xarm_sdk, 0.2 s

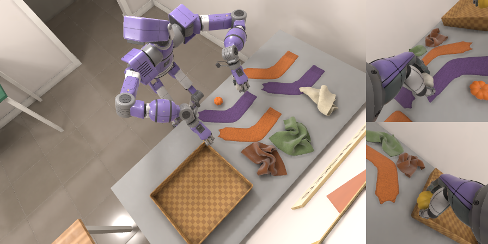R 593 -195 147, 0 0 -100, 100 1 0, 48, tips 15 15 124, 21 79 125, 4 78 125, -12 72 122. L 517 158 148, 0 0 -100, -98 22 0, 43, tips 16 -16 124, 21 -71 125, 4 -78 126, -13 -76 121. Base. Camera 986 -434 1311, -43 16 -89, 67 71 -19
right.set_servo_cartesian([593.1, -195.4, 146.5, 179.9, 0.1, 90.4])
right.set_gripper_position(424)
right.move_thumb(14.7, 15.4, 124.4)
right.move_index(21.1, 78.8, 125.2)
right.move_middle(3.6, 77.6, 125.3)
right.move_ring(-12.3, 72.3, 121.7)
left.set_servo_cartesian([516.7, 158.2, 147.9, 180.0, 0.1, -102.8])
left.set_gripper_position(384)
left.move_thumb(15.7, -15.7, 124.4)
left.move_index(21.5, -70.5, 125.3)
left.move_middle(3.6, -77.6, 125.5)
left.move_ring(-12.8, -75.5, 121.4)
base.move(0.0, 0.0, 0.0)

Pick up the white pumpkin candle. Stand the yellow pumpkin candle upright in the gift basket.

right.set_servo_cartesian([592.5, -195.8, 147.0, 179.9, 0.0, 90.4])
right.set_gripper_position(293)
right.move_thumb(15.5, 29.4, 122.4)
right.move_index(20.2, 70.0, 124.3)
right.move_middle(3.9, 72.0, 124.2)
right.move_ring(-12.4, 72.6, 121.7)
left.set_servo_cartesian([516.1, 157.8, 148.6, 180.0, 0.2, -102.8])
left.set_gripper_position(256)
left.move_thumb(15.0, -30.8, 122.3)
left.move_index(21.1, -64.6, 124.1)
left.move_middle(3.9, -71.2, 124.3)
left.move_ring(-12.6, -73.6, 121.0)
base.move(5.1, -23.9, 0.0)
